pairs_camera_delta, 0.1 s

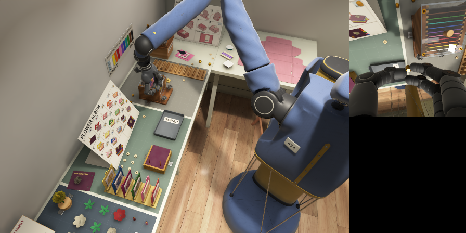R -110 -149 1435, 20 59 78, 46 -76 46, 0, tips 0 -13 159, 15 14 160, -15 5 158. Base. Camera 1204, 1 -62 -78

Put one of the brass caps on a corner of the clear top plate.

position x=+8 y=-24 z=+35 rotation rx=+0.5 ry=+4.4 rz=+5.5 grip=-1 thumb thumb_x=+0 thumb_y=+6 thumb_z=-3 index index_x=+0 index_y=-8 index_z=-4 middle middle_x=+0 middle_y=+0 middle_z=+0 | base forward=+0 left=+0 turn_left=+0.0
